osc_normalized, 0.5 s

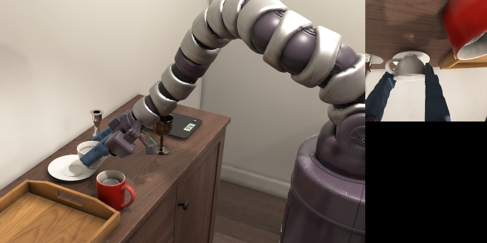R 746 -80 886, 66 27 -71, -36 93 2, 89. Camera 19 954 1657, 35 -82 -45, -91 -42 6

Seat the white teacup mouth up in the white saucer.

[0.369, 0.071, -0.085, 0.003, 0.005, -0.138, -0.38]
